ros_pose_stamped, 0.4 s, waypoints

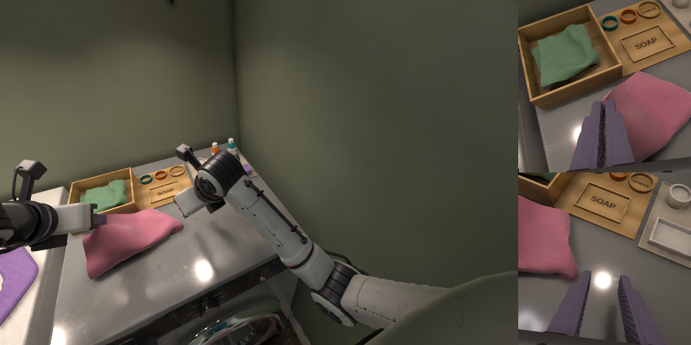R 569 -66 81, 57 17 -81, 28 -96 0, 36. L 604 156 109, 62 -17 -77, -26 -96 0, 4. Head -27 40. Camera 145 -39 524, 68 -35 -64, -46 -89 0
right_pose: {position: {x: 0.5692, y: -0.0660, z: 0.0807}, orientation: {x: -0.941, y: -0.137, z: -0.307, w: 0.043}}
right_gripper: {position: 0.0357}
left_pose: {position: {x: 0.6040, y: 0.1562, z: 0.1090}, orientation: {x: 0.932, y: -0.124, z: 0.336, w: 0.046}}
left_gripper: {position: 0.0040}
head: {pan: -0.473, tilt: 0.698}

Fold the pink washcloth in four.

right_pose: {position: {x: 0.5588, y: -0.1013, z: 0.0877}, orientation: {x: -0.934, y: -0.155, z: -0.318, w: 0.052}}
left_pose: {position: {x: 0.5924, y: 0.1035, z: 0.1847}, orientation: {x: 0.911, y: -0.132, z: 0.388, w: 0.056}}
left_gripper: {position: 0.0027}
head: {pan: -0.471, tilt: 0.696}
